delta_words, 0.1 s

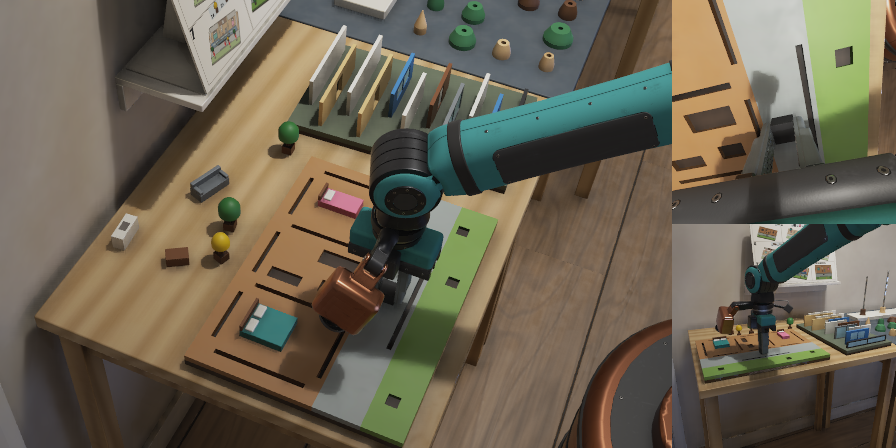R 120 1032 787, 0 100 0, 92 0 -39, 23. Camera 1830, 4 75 66, 100 -5 0

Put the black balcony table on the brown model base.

R down 3 close 23
